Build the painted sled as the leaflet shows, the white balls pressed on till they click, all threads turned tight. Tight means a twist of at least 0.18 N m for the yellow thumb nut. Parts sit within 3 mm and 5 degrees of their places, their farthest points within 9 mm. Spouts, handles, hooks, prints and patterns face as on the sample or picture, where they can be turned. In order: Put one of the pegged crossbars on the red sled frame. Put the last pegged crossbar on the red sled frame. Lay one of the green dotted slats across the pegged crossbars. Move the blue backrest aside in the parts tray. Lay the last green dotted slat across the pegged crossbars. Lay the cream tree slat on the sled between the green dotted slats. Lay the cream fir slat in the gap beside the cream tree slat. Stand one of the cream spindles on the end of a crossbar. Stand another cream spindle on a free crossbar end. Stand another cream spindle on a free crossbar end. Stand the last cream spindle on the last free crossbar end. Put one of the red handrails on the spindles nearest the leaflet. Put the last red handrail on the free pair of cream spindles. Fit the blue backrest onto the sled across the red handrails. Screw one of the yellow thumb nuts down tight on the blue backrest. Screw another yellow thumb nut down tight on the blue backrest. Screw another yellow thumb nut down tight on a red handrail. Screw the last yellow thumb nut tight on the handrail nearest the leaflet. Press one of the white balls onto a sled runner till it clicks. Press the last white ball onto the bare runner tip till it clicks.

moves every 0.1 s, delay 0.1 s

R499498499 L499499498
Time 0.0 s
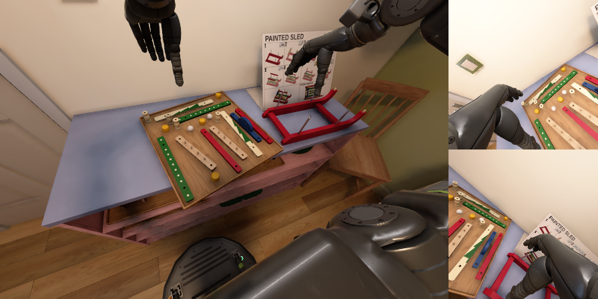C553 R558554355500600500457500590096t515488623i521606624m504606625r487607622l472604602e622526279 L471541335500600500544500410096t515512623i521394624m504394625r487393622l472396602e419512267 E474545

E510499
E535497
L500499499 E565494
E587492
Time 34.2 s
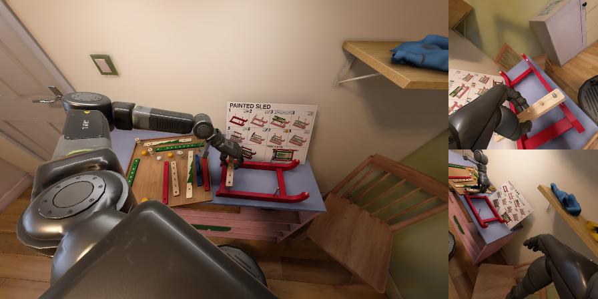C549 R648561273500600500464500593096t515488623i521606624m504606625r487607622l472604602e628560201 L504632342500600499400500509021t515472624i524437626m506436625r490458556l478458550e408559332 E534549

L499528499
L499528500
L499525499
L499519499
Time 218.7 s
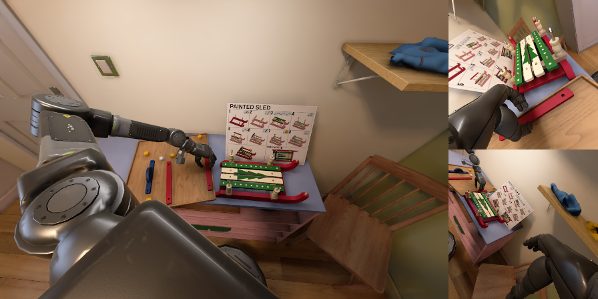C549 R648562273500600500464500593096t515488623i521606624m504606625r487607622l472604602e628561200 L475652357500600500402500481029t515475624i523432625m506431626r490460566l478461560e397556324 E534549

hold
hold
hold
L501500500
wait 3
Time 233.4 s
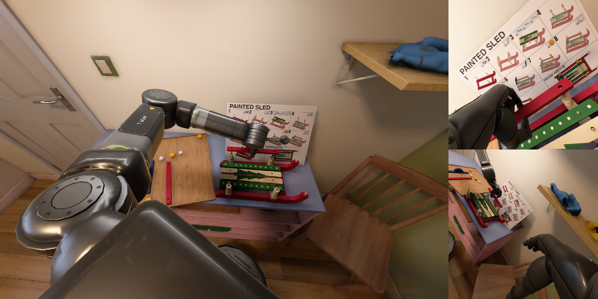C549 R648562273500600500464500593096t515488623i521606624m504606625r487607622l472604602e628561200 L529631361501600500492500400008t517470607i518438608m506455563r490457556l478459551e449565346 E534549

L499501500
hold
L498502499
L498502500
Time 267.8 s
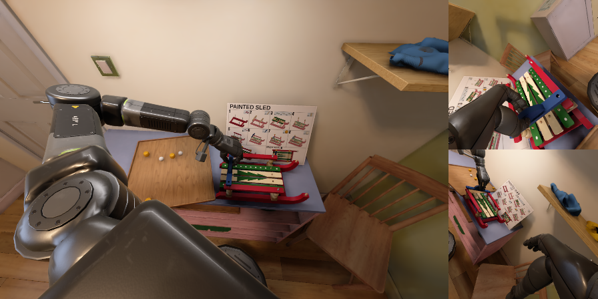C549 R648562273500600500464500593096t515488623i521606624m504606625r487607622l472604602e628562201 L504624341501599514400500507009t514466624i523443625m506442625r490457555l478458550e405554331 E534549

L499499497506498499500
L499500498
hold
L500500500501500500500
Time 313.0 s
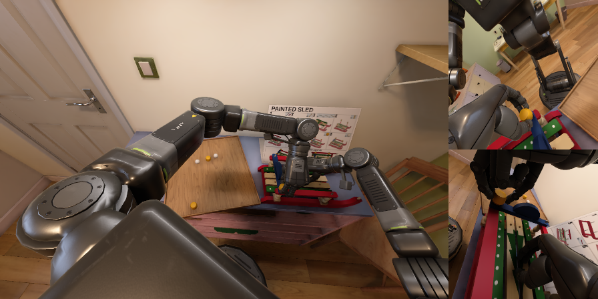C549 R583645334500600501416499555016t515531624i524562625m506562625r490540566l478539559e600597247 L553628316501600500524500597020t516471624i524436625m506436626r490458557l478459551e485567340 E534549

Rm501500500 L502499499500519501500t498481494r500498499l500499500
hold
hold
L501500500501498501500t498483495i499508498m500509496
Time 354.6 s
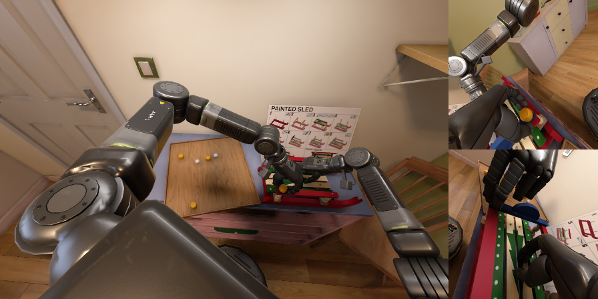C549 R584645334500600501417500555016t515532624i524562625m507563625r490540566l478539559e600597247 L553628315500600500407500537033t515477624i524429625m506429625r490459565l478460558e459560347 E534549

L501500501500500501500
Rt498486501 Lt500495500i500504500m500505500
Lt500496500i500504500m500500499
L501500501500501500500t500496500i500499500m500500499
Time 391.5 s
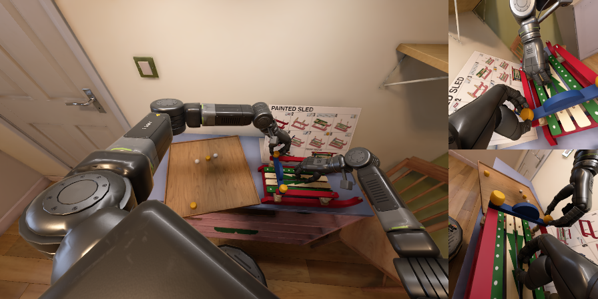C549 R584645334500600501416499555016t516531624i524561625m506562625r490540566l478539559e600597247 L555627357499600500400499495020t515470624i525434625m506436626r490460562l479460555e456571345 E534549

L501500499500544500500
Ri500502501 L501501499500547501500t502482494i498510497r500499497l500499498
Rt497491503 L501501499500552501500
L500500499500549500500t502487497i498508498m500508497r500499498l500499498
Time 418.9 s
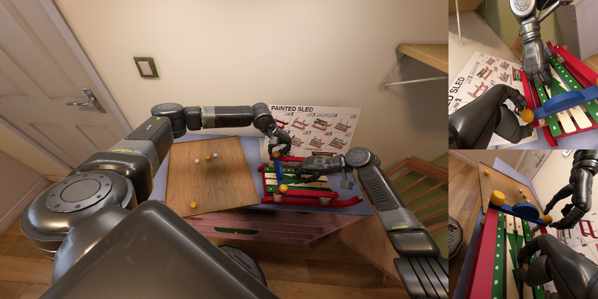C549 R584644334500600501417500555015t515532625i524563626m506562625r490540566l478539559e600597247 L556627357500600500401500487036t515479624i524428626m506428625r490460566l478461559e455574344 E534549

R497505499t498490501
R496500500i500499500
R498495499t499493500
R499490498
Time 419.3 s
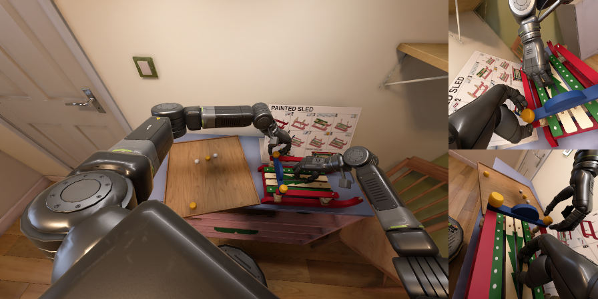C549 R582644334500600499417500555023t514525626i524563626m506563625r490540566l478539559e599597247 L555627356500600500401500487036t515479624i524428626m506428625r490460566l478461559e454574344 E534549

R499490498t501504499
Rt501508499
hold
Rt501505499
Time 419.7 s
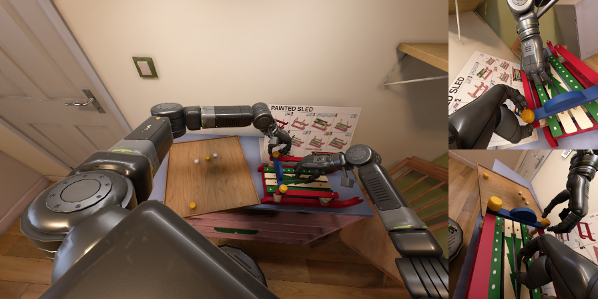C549 R582641334500600500417500555020t514528625i524562626m506563625r490540566l478539559e600596246 L555627356500600500401500487036t515479624i524428626m506428625r490460566l478461559e454574344 E534549

hold
R500495499 L499495499
R500485499 L496485500
R500473499 L490474503500501500500
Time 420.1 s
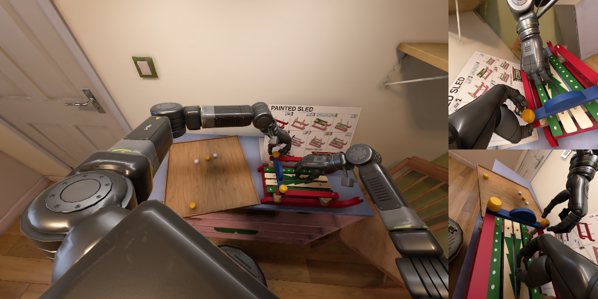C549 R582640334500600500417500555016t515531624i524562626m506562625r490540566l478539559e600596246 L555626356500600500401500487036t515479624i524428626m506428625r490460566l478461559e454574343 E534549

R500460499 L480465507
R500453499 L470462510500501500500
R499451499 L463461513500502500500
R499457499 L459464514
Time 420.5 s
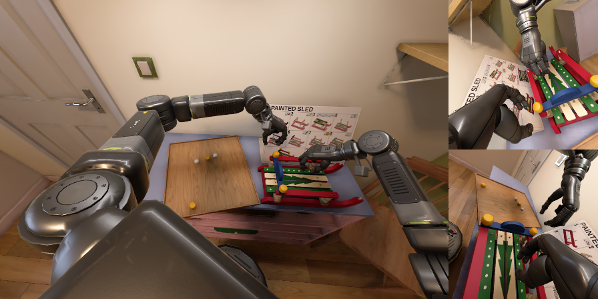C549 R582624334500600500417500555016t515531624i524562626m506563625r490540566l478539559e603591247 L545612360500600500401500488036t515479624i524428626m506428625r490460566l478460559e446568345 E534549

R500465499 L458464515500502501500
R500477498 L458466515500503501500e469483495
R500489498 L458466515
L458466515499502501500
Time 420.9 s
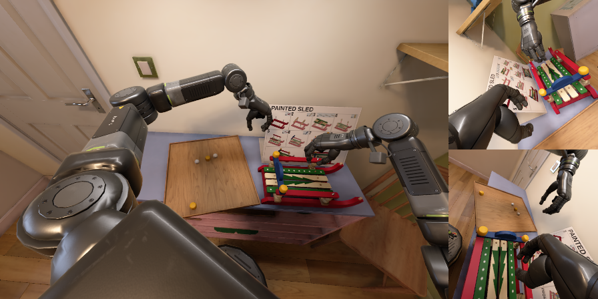C549 R582611334500600500417500555016t515531624i524562626m506563625r490540566l478539559e605586249 L528598366500600500400500492036t515479624i524428626m506428625r490460566l478460559e433561343 E534549

L458466514499502501500
L458466514500503500500
L458467515
L458467515500502501500
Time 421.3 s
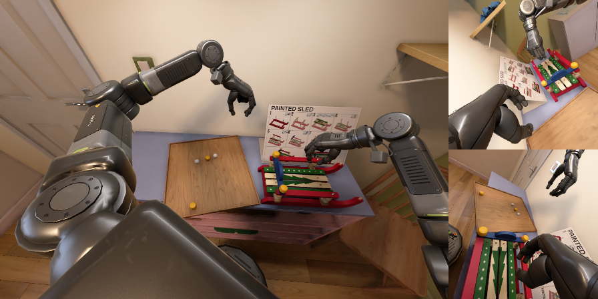C549 R582611334500600500417500555016t515531624i524562626m506563625r490540566l478539559e605585249 L510584373500600500400500495036t515479624i524428626m506428625r490460566l478460559e422556339 E534549

L458466515500502501500
R501499499 L460467514500502501500
L461468514500502500500e491488496
L465472512e492489496
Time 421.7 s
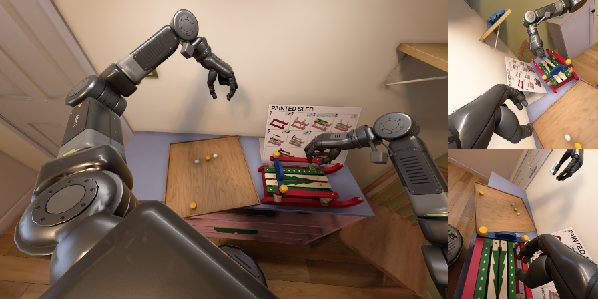C549 R582611334500600500417500555016t515531624i524562626m506563625r490540566l478539559e605585249 L493571380500600500400500498036t515479624i524428626m506428625r490460566l478460559e415553336 E534549

L473478508
L483485505500501501500
L492493502
hold
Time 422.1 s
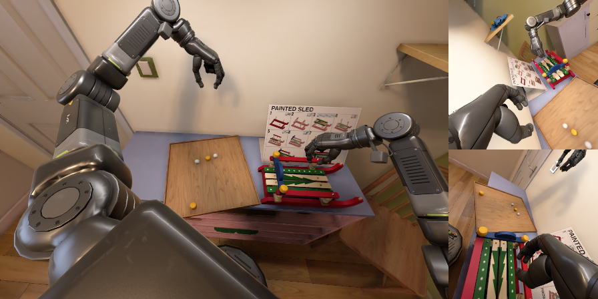C549 R582611334500600500417500555016t515531624i524562626m506563625r490540566l478539559e605585250 L483563383500600500400500500036t515479624i524428626m506428625r490460566l478460559e413549335 E534549

L501498498
hold
hold
hold
hold
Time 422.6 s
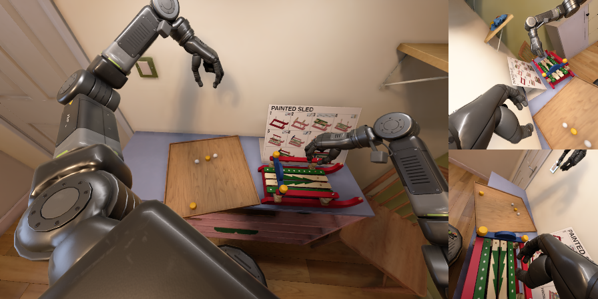C549 R582611334500600500417500555016t515531624i524562626m506563625r490540566l478539559e605585249 L482563383499600500400499500036t515479624i524428626m506428625r490460566l478460559e414549335 E534549

R501499498 L500498497
hold
hold
hold
B499502503
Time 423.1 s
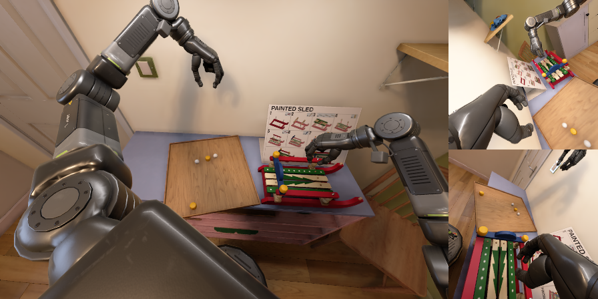C549 R582611334500600500417500555016t515531624i524562626m506563625r490540566l478539559e605585249 L482562383499600500400499500036t515479624i524428626m506428625r490460566l478460559e413549335 E534549

B496509515
B492519532
B487529548
B483536558
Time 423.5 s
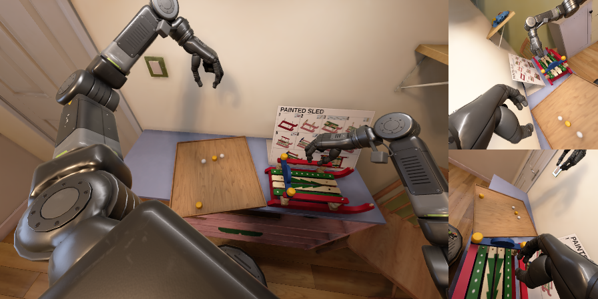C549 R581612334499600500417499555016t515531624i524562626m506562625r490540566l478539559e605585247 L481562383498600500400498500036t515479624i524428626m506428625r490460566l478460559e414549337 E534549

B483537560
B485533555
B488526544
B493515526
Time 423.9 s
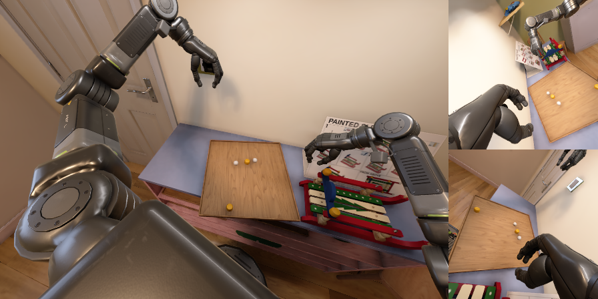C549 R583611333500600500416501555016t515531624i524562626m506563625r490540566l478539559e610585246 L482563383500600500400500499036t515479624i524428626m506428625r490460566l478460559e419549335 E534549

hold
hold
hold
hold
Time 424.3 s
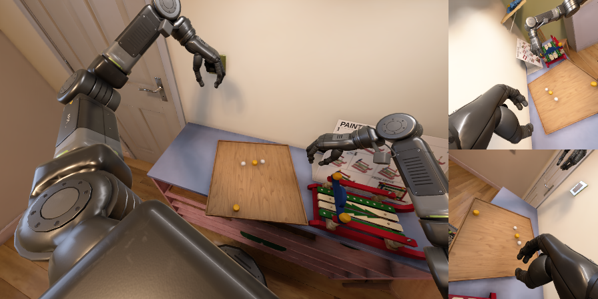C549 R583612333499600500417500555016t515531624i524562626m506563625r490540566l478539559e605585249 L483562383499600500400499500036t515479624i524428626m506428625r490460566l478460559e413549336 E534549

hold
hold
hold
hold
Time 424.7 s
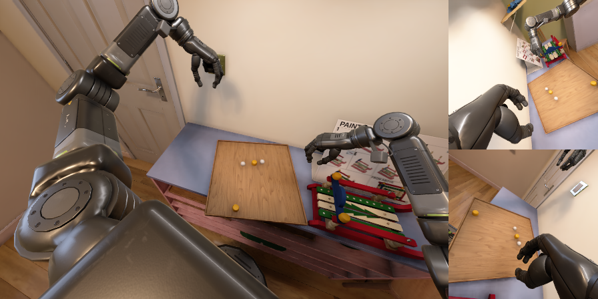C549 R582611334500600500417500555016t515531624i524562626m506563625r490540566l478539559e606585249 L482562383499600500400499500036t515479624i524428626m506428625r490460566l478460559e414549335 E534549

hold
hold
hold
R499502499e497506502 L499502499e503509502
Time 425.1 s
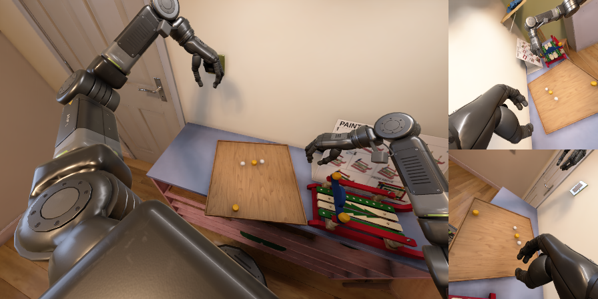C549 R582612334500600500417500555016t515531624i524562626m506563625r490540566l478539559e605585249 L482562383499600500400499500036t515479624i524428626m506428625r490460566l478460559e413549335 E534549

R499510499e495517503 L499510498e507524505
R500519498e495527503 L501520498e509536506
R501526498e495531503 L502525499e509540506
R501527499e495531503 L501526499e508539505
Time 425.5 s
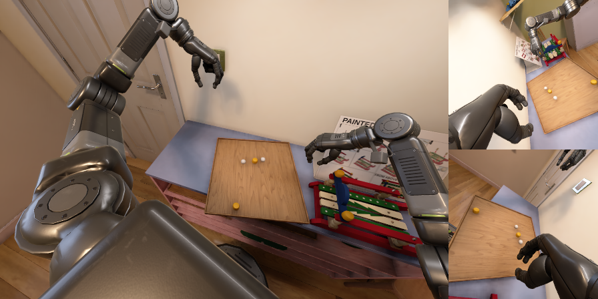C549 R582612333500600500417500555016t515531624i524562626m506563625r490540566l478539559e604586249 L482563383499600500400499500036t515479624i524428626m506428625r490460566l478460559e415552336 E534549

R500523499e497527503 L501522499e507534505
R500519498e499526503 L500520498e508532505
R500517498e499525504 L500517498e509531506
R500513499e500523505 L500513497e511530507
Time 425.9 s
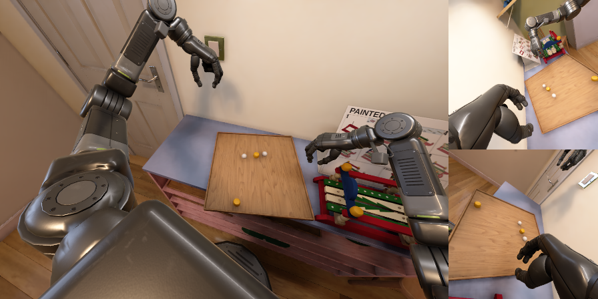C550 R581613331500600500417500555016t515531624i524562626m506563625r490540566l478539559e601589248 L481564381499600500400499500036t515479624i524428626m506428625r490460566l478460559e417558336 E534549

Re500514505 Le511520506
R501498499 L500498498
hold
hold
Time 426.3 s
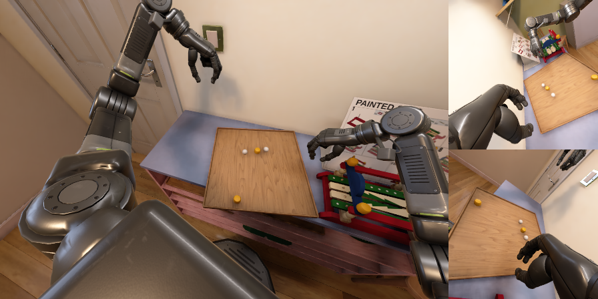C551 R579610330500600500417500555016t515531624i524562626m506563625r490540566l478539559e600591248 L480561379499600500400499500036t515479624i524428626m506428625r490460566l478460559e419561336 E534549

R500501498
hold
E491500
E468500
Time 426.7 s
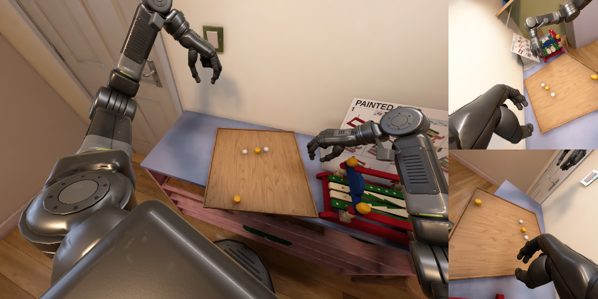C551 R579610330500600500416500555016t515531624i524562626m506563625r490540566l478539559e600591248 L480561379499600500400499499036t515479624i524428626m506428625r490460566l478460559e419561336 E534549

E436500
E409500
E398500
E408500
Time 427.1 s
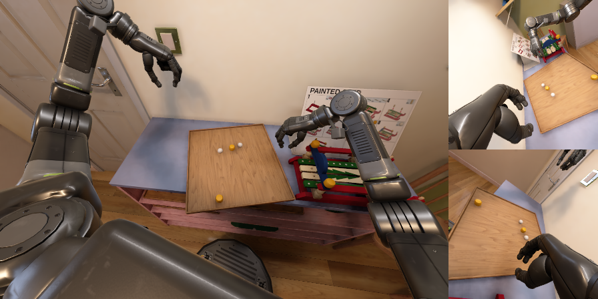C551 R549610348500600500405500530016t515531624i524562626m506563625r490540566l478539559e591591275 L440561369499600500404499473036t515479624i524428626m506428625r490460566l478460559e393561311 E519549

E438500
hold
hold
hold
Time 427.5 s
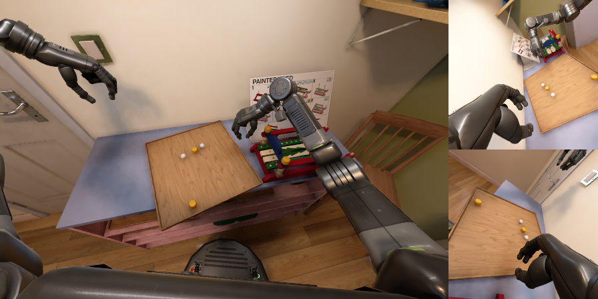C551 R516610358500600500400500504016t515531624i524562626m506563625r490540566l478539559e576591298 L405561349499600499414499448036t515479624i524428626m506428625r490460566l478460559e375561281 E503549

hold
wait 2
R490501499500502500500t500498500i500502499m500502500
R478504500500505500500t500492500i500508499m500508500
R463507501500508500500i500509500
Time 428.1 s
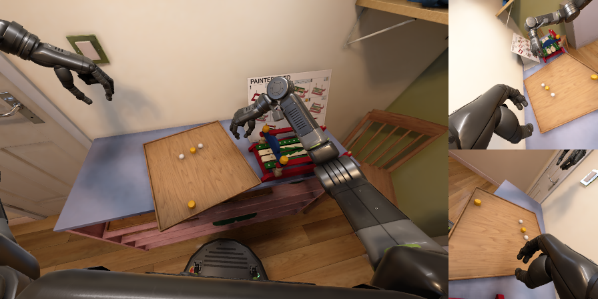C551 R514611358500600500400500505017t515531624i524562626m506563625r490540566l478539559e575591299 L405561348499600499415499448036t515479624i524428626m506428625r490460566l478460559e375561280 E503549

R455509503500512500500t500493500
R449510503500515500500t500497500
R448511502501516500500
R448511502501516500500
